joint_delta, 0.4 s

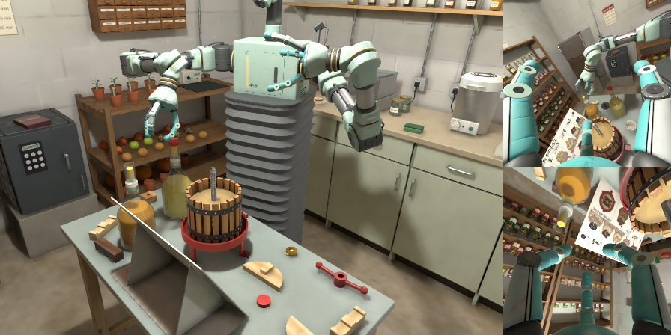R joints 89 41 -81 116 -152 102 146, 577 -164 398, 58 6 -81, 17 97 19, 54, tips 0 -35 147, 31 18 147, -30 17 147. L joints 55 37 0 104 -90 102 -139, 446 178 637, 4 -100 -7, -99 -5 10, 142, tips 0 82 147, 71 -41 147, -71 -41 147. Torso joints 491. Base. Camera 1430 562 806, -82 -37 -43, -42 91 2

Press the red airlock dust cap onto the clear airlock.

R502491497494499503499501t500500500i500500500m500500500 L497504502491503505489500 B507520504
